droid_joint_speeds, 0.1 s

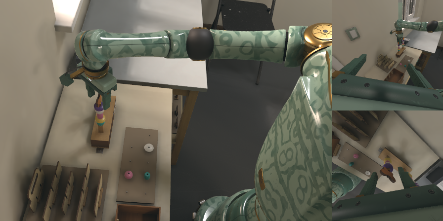R joints 79 14 -53 47 98 -125 -163, 634 -201 224, 0 -1 -100, 78 -63 1, 56. L joints -2 63 47 137 -92 77 -52, 375 286 487, 63 -70 -34, -78 -53 -34, 110. Torso joints 336. Camera 497 376 953, -7 -61 -79, -99 -4 12

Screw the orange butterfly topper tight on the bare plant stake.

[-0.02, 0.02, 0.00, 0.04, 0.02, -0.02, 0.01, 0.86, 0.00, 0.00, 0.00, 0.00, 0.00, 0.00, 0.00, 0.00, 0.000]
